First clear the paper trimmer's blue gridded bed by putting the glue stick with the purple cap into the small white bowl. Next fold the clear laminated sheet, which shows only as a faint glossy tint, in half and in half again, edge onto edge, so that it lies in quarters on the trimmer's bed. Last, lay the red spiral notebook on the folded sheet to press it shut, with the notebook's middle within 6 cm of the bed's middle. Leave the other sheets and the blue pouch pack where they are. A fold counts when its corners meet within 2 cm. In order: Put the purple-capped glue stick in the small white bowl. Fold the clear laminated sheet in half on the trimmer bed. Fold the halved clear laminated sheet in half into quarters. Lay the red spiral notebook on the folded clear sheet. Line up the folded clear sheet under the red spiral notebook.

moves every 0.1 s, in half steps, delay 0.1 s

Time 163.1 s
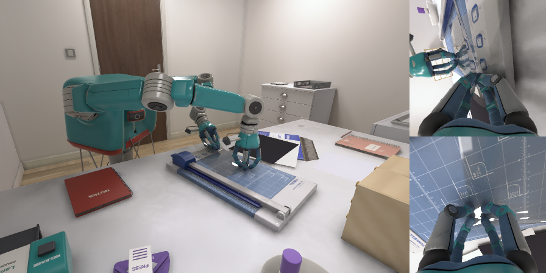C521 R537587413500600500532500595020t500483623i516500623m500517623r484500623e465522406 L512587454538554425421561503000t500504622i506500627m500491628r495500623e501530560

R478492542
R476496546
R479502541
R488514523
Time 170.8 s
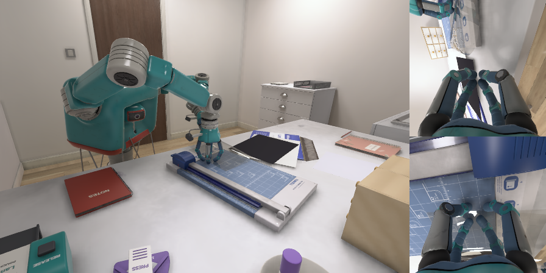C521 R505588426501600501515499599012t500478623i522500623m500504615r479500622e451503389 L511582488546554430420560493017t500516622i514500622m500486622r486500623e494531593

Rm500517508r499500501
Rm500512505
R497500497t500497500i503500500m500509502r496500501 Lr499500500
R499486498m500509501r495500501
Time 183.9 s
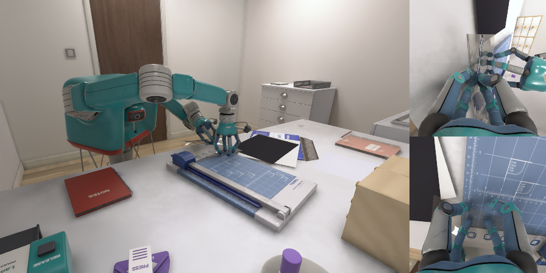C521 R523588443504600497401504484036t500476623i524500623m500525623r476500623e464517404 L510587470551554433579440512000t500504623i509500624m500490626r495500625e479591570

Rm500504501
hold
Rm500503502r499500500
hold
R498488501
R497466500
R488448489502506499500m500499500
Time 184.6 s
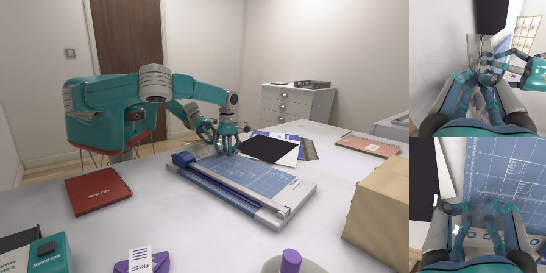C521 R523586443504600497401503484038t500476623i524500623m500527625r475500623e463516404 L510587470551554433580441512000t500504623i509500624m500490626r495500625e479591569

R474442475501518502500m500497499r501500500e478458474
R464450460503528503500m500496498 L503492495
R457464455504532505500 L511484485
R458476457504530505500 L522484479
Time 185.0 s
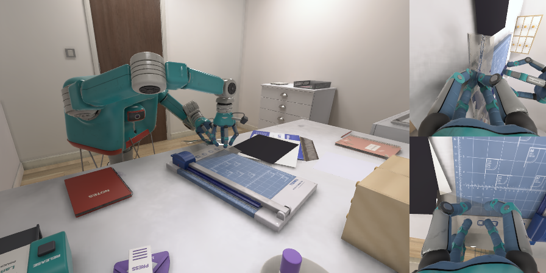C521 R517575437502600498400502500036t500476623i524500623m500525624r476500623e457507395 L510586469550554433580441512000t500504623i509500624m500490626r495500624e480590568

R466482466503524503500 L530490477
R479486478501516502500 L535496476
L535496473
R497498500 L535498476
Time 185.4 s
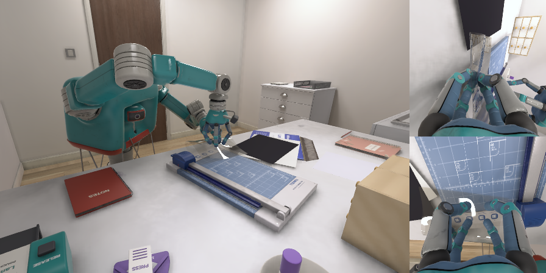C521 R511572431501600500401501515035t500476623i524500623m500524623r476500623e453505390 L518585464550554433580441512000t500504623i509500624m500490626r495500624e483587563

L535496476
L535498476
L535498476502502499500
L533498474
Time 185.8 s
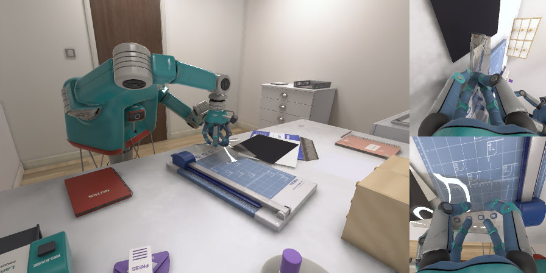C521 R511573431500600500401500515035t500476623i524500623m500524623r476500623e453505390 L526585459550554433580441512000t500504622i509500624m500490626r495500624e485584558

L536496475
L535498476
L533498477
L523498483
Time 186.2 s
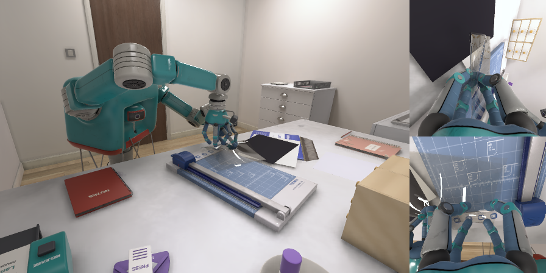C521 R511573431500600500401500515035t500476623i524500623m500524623r476500623e453505390 L534585453550554433580440511000t500504623i509500624m500490626r495500624e487580553

Lr542500445
hold
L498496501
hold
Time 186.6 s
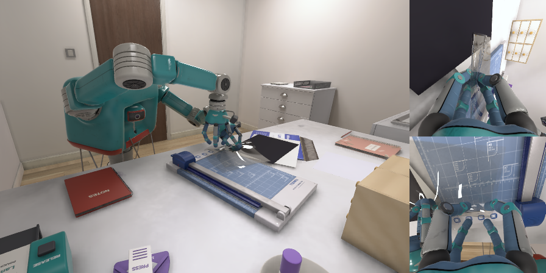C521 R511573431500600500401500515035t500476623i524500623m500524623r476500623e453505390 L536585452550554433579440511000t500504623i508500623m500490626r495500624e487579552

hold
hold
hold
hold
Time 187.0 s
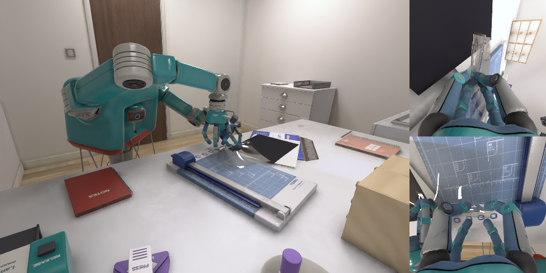C521 R511573431500600500401500515035t500476623i524500623m500524623r476500623e453505390 L536585452550554433579440511000t500504623i508500624m500490626r495500624e487579552

hold
R497498503
R491510508500502500500
R484522516
R484528516500502500500
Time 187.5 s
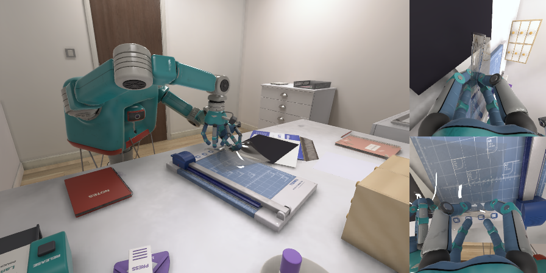C521 R510575433500600500401500516035t500476623i524500623m500524623r476500623e453506390 L536585452550554433579440511000t500504623i508500624m500490626r495500624e487579552

R489530512500502500500
R494530505
R497528503
R498528501
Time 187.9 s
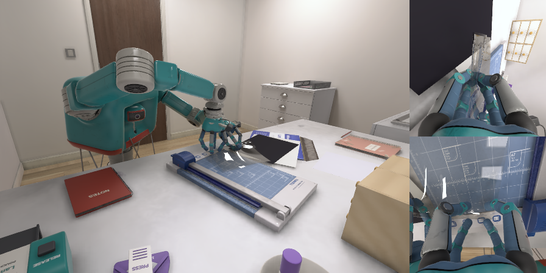C521 R508582434500600500401500517035t500476623i524500623m500524623r476500623e455509390 L536585452550554433579440511000t500504623i508500623m500490626r495500624e487579552

R498528501t500501500
R497528500
R499528498
R499518498
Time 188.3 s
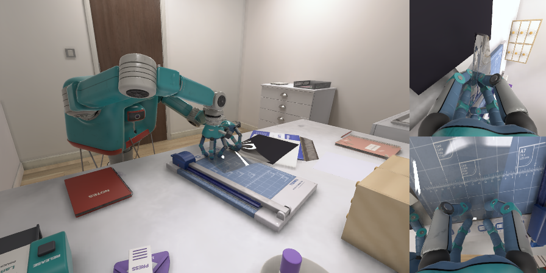C521 R508588434500600500401500517033t500476623i524500623m500523622r477500623e456511390 L536585452551554433579440511000t500504623i508500624m500490626r495500624e487579552

R496510498
R497492500m500502502 Li456500449
R497472497m500502503 Li456500448
R502452493
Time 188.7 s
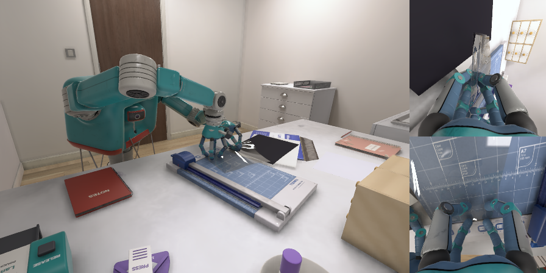C521 R508586434500600500401500517033t500477623i524500623m500523623r477500623e455510390 L536585452550554433579440511000t500504623i508500623m500490626r495500624e487580552

R507444484e489474499
R522462464m500500499r499500500
R533484443m500499499
R538496434
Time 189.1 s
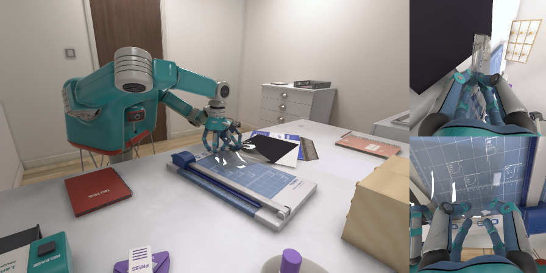C521 R513578426500600500401500517034t500477623i524500623m500524623r476500623e453508388 L536585452550554433579440511000t500504623i508500623m500490626r494500624e488580552

R536502441
R525514461
R511526483
R503528495
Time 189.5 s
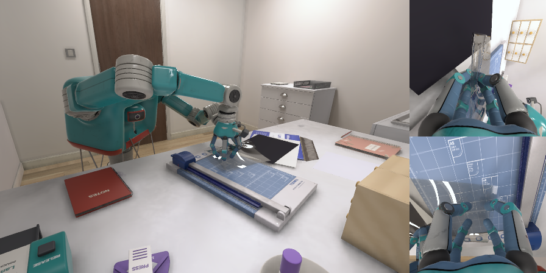C521 R519582417500600500401500517034t500477623i524500623m500524623r476500623e455513387 L536585452550554433579440511000t500504623i508500624m500491626r495500624e488580552

R499528498
R497528500
R498526501
R498516501r501500500
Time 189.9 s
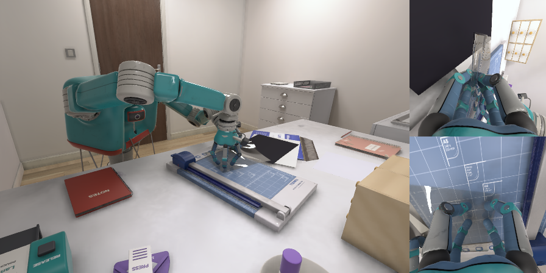C521 R519588417500600500401500517034t500477623i524500623m500524623r475500623e455516387 L536585452550554433579440511000t500504623i508500624m500491626r495500624e488580552

hold
Ri499500500
hold
Rt500499500
R503506497500498500500 L500496500498498501500
R506506495500494500500i499500501r502500501 L500496497498496501500
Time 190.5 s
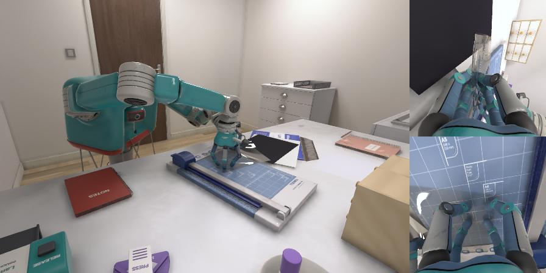C521 R519588417500600500401500516034t500476623i524500623m500524623r475500623e456516387 L536585452551554433579440512000t500504623i508500624m500491626r495500624e487580552

R512506493500490500500 L500496497500492500500
R515508490500488500500 L500496497500488500500
R514508491500490500500r502500500 L500498497500490500500
R510508494498492501500 L500498497500492500500
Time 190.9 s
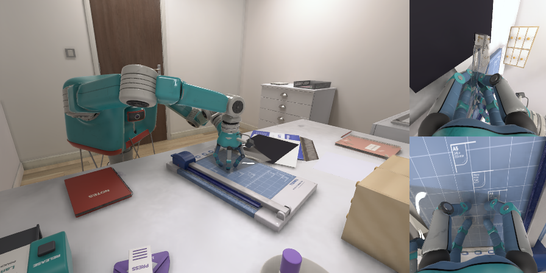C521 R522588415500600501400500509035t500476623i524500623m500524623r476500624e457518389 L537585451556554437578440518000t500504623i508500624m500491626r495500624e486580549

hold
hold
R499508498
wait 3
Rr502500499
R499508498500500500500
Ri498500500
Rr503500500
L500496500505504496500
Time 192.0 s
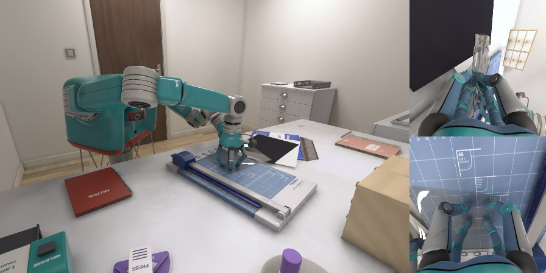C521 R523588415500600500400500507034t500476623i524500623m500524623r476500623e457518389 L537585451557554438578440519000t500504623i508500624m500491626r495500624e486581549

R499508498500500500500 L499494498509508489500
L497490500513514484500
L497488500516518479500
L497488500518520477500
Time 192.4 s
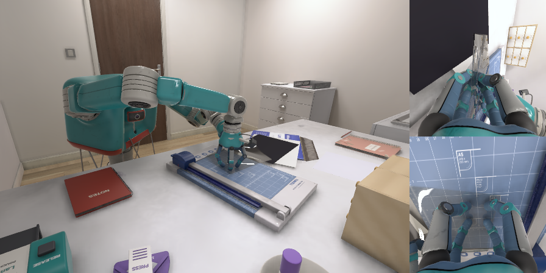C521 R523588415500600500400500507034t500476623i524500623m500524623r476500623e457518389 L536584451557553438573432509000t500504623i508500624m500491626r495500624e488578550

L496486498519520476500
Rr502500499 L496486498519522476500
L493488498518522475500e517472514
Ri499500500 L493488498518520475500
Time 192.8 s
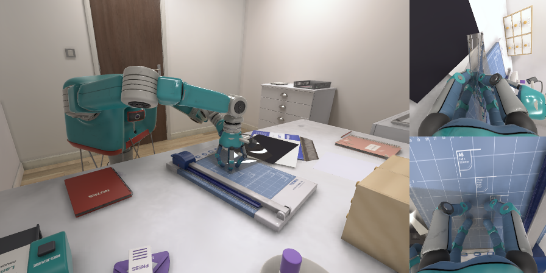C521 R523588415500600500400500507035t500476623i523500623m500524623r477500623e457518389 L536581451557552436559420488000t500504623i508500623m500491626r495500624e492572552

L493488498519522476500
L492490496520522478500
L490490495519522476500
Rr500500501 L490490495519522476500
